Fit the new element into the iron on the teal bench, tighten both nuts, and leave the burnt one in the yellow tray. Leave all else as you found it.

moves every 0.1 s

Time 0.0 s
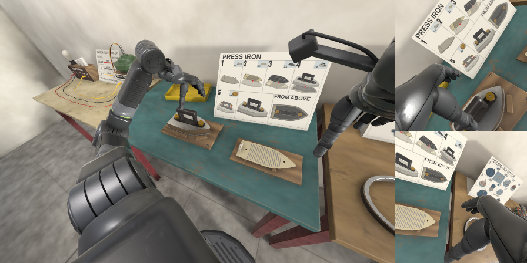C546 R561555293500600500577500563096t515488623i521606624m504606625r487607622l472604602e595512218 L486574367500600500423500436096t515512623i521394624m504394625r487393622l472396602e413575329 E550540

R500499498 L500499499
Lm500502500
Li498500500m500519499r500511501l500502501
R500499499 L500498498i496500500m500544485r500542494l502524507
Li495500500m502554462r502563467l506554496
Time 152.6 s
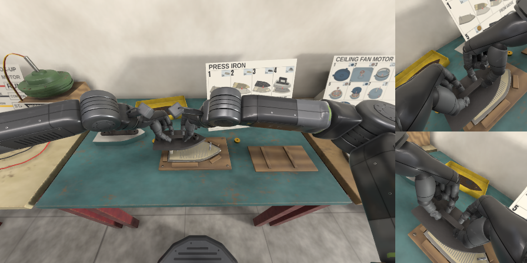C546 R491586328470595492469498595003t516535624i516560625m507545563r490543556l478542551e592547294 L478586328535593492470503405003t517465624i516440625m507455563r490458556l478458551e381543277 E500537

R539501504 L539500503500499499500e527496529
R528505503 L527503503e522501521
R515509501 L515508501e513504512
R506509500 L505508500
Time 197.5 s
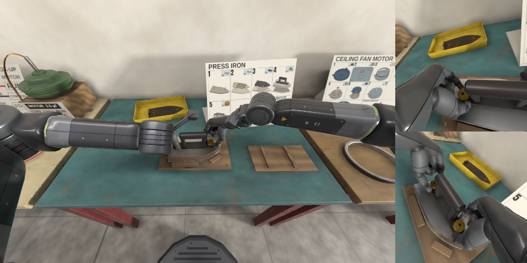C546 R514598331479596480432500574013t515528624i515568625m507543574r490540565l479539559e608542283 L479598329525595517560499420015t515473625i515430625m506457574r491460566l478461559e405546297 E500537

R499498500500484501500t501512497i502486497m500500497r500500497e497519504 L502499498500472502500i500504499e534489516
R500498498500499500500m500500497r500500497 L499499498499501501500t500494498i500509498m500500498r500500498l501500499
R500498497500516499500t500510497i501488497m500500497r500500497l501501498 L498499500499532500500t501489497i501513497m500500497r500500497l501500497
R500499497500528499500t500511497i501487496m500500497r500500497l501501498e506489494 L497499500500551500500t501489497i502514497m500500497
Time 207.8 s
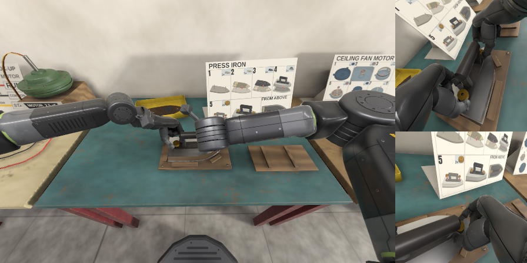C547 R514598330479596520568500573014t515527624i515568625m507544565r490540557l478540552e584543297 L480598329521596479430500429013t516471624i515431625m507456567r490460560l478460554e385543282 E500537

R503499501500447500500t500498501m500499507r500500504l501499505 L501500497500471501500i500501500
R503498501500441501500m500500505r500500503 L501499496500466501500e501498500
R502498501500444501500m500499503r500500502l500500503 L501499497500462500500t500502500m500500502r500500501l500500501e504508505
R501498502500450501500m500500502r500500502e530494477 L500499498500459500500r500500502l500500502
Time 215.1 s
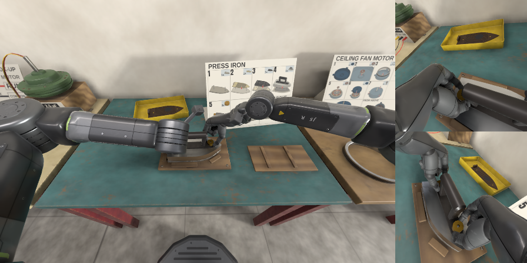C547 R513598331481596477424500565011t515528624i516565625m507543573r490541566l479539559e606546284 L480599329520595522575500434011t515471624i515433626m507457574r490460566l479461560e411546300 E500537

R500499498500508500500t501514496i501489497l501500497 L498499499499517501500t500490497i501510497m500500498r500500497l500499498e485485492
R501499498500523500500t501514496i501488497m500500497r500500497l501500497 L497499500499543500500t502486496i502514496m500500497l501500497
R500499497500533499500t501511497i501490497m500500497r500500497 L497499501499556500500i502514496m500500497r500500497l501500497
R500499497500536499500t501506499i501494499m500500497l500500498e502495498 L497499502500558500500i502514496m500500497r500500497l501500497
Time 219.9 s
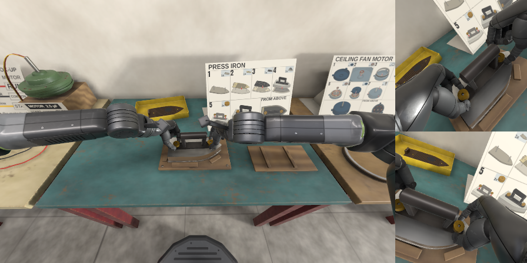C546 R514599331472596498496501600015t515526624i516567625m506545562r490543556l478542551e605545286 L479599329527596491471499404013t515472624i515432625m506455563r490458556l478458551e385541282 E500537

R500498502500456501500t500499500m500499506r500499502l500500503 L500499498500455500500
R500498502500461501500i499501500r500498506l500499504 L501498497501449500500t500501500m500500501r500500501e537500531
R499497502500464502500t500505500i499496500m500499509r500498509l501498507 L502498496501444500500t500498500i500503500m500501511r500501510l501503508
R499498502500466502500m500500507r500499507l501498506 L503499497500442501500m500501511e560501538
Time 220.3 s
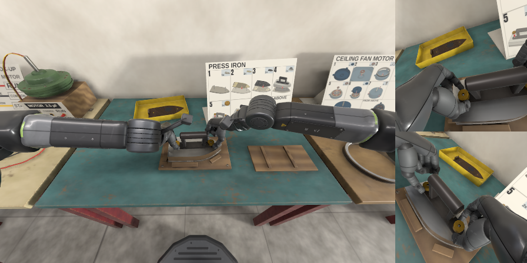C547 R514599331477596483443501582014t515526624i515568625m506543569r490540562l478540556e609545283 L479598329528595512539500408013t515472624i515433625m506456566r490459559l479460553e398542292 E500537

R499498501501471501500t500501500i500499500m500500505 L502500497500449501500t499500500i500504500
R499498500501482501500t500505498i501494498m500500501r500501500l501500500e494519505 L502499497500469501500t500496499i500503499r500500501
R499498498500496500500t501511497i502489497m500500497r500500497l500500497e499520501 L500500497499495501500t501491498i501507498m500500498r500500498l500499498
R500499498500513500500t501513496i502487496l501500497 L498499499499526501500t502486496i502512496m500500497r500500497l501500497e475494488
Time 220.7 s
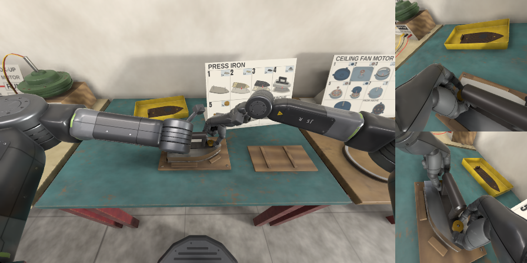C547 R513599331481596477423500564009t515530624i515565625m506543573r490540565l479539558e607551284 L480599329519596522575500434009t515470624i515434625m506457573r490460565l479461559e412544299 E500537

R500498497500527500500m500500497r500500497l501500497 L497499501500548501500t501488497m500500497r500500497l501500497
R500499497500534500500t502512497i502487496m500500497r500500497l501501498 L497499501500557500500i502513497m500500497r500500497l501500497e442497464
R500499497500537499500m500500497l500500498e501499499 L498499502500558500500m500500497r500500497
R500499497500541499500m500500497r500500497l500500498e494511505 L499499501499554500500i501512497m500500497r500500497l500500498
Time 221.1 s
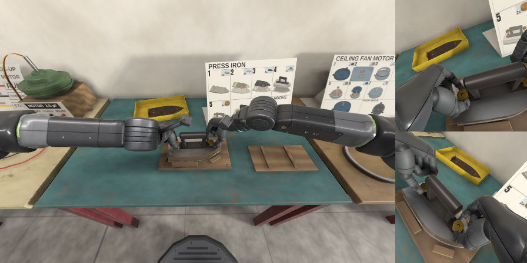C547 R514599331474596487457501590008t514531624i516565625m507544569r490540561l479540555e609549282 L480599329528596503512500401008t516469624i516436625m507456569r490460561l479461555e392542288 E500537

R500499497500546500500m500500497l500500498 L499499501500549499500t500487496m500500497r500500497l500500498e475495476
R500499497501552500500m500500497r500501497l500501498 L500499502500542499500
R499499496501555500500 L500499502500537499500t500488496i502512496m500500497r500499498l500499498
R498499497501558500500m500501497l500501498e444497533 L500499502500534499500
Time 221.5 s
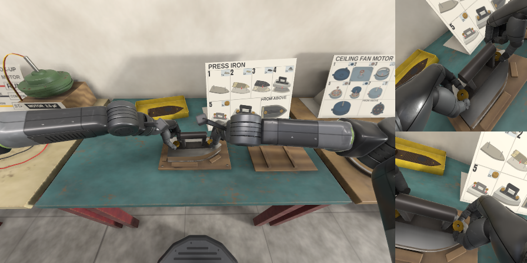C546 R514599331471596507526501596009t514530624i516564625m507544565r490541558l479540552e599553290 L480599329524596486452499412008t516469624i515436625m507456566r491460558l479461552e385540282 E500537

R497499497501554499500t502509498i501492498m500500499l500500499e441485530 L500499502500530499500t500491498i502509498
R498498498501536498500t501503499i500498499m500500501l500500501e456481520 L500498501500521499500t500497500i500502500m500500501r500501500l500501501
R499498500500511498500t501500500i500501500r500500501e483481507 L500498500500508499500t499500500i500499500m500500502r500501501
R501499501499480499500t501499500i500501500e518483492 L500499499500490499500t499501500i499499500
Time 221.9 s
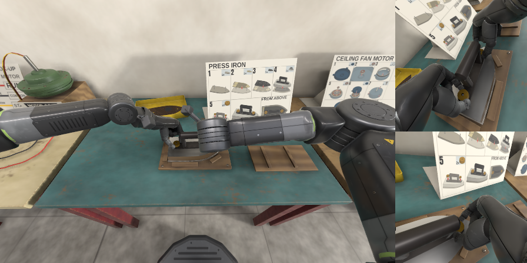C547 R514598330479596521569500572011t513529624i516565625m507544565r490541558l478541553e584546298 L480598329520596479429500430010t517470625i515434625m507456565r491460558l479461553e386541282 E500537

R502499502499456500500t501498500i500502500e546494478 L500499498500476500500t499502500i500498500
R503499501500444500500 L501499497500468501500t500502500i500498500e497498497
R503499501500443500500i501500500 L501499497500465501500i500498500
R502499502500448500500i500499500 L501500498500462500500i500499500e506516508
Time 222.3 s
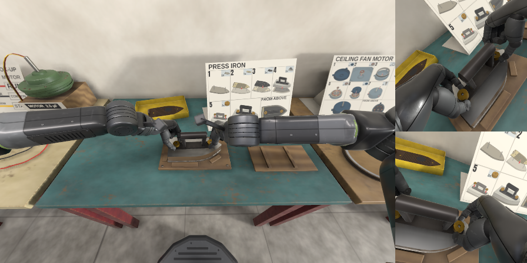C546 R513599331472596502509501600014t514527624i516567625m507544565r490541558l478541553e602545288 L479599329526596488462499408013t516472624i515432625m507456566r491460558l479461553e385541282 E500537

R500499502500453500500 L500499498501458500500t500502500m500500502r500500502l501500502
R499499502500457501500 L500499497501452500500t499502500m500500504r500500503
R500498502500460501500t501500501i499501501m500499506r500499504l501499504 L501498497501446500500t499499500i500501500m500500508r499500507l500500506
R500498502501464501500t501503501i499497501m500500509r500499508l501498507 L502499497500442500500t499496500i500505500e555502539
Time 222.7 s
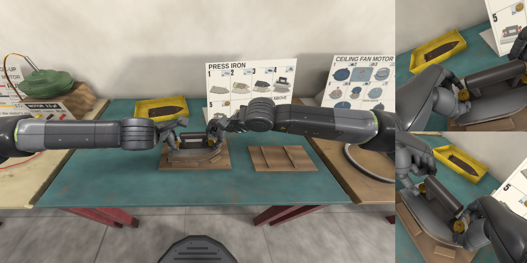C546 R514599331476596484449501586013t514527624i515567625m507543567r490540559l479540554e609544283 L479599329528596508527500404015t515474624i515431625m507457571r490460562l479461556e395545290 E500537

R499498501501467502500t501501500i500499500 L503499497500442500500
R498498500500475501500t501507498i501492498m500501502r500501502l500500502e494518506 L502499497500456501500t500499500i500501500e550501526
R499499499500485501500t501512497i502488497m500500497r500501498l500500498e495522504 L502499497500476501500t501494498i501505498m499500499r500499499e530496513
R499499499500494500500t501514496i502486496r500500497l501500497 Lt501489497i501510497m500500497r500500497l501500498
